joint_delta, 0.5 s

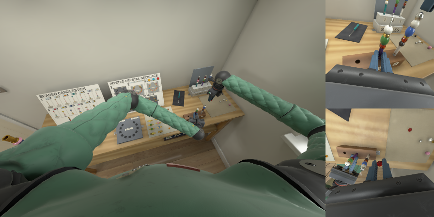R joints 32 60 -46 112 62 -90 9, 657 -401 185, 1 0 -100, 53 -85 1, 15. L joints 60 -3 -121 92 -14 -90 -65, 590 -297 71, 92 -20 -33, -21 -98 0, 10. Torso joints 900. Base. Camera 134 -11 848, 56 -2 -83, -4 -100 0

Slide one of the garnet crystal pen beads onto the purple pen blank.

R493460480589470451606496 L499500500499503502499491 B500500500
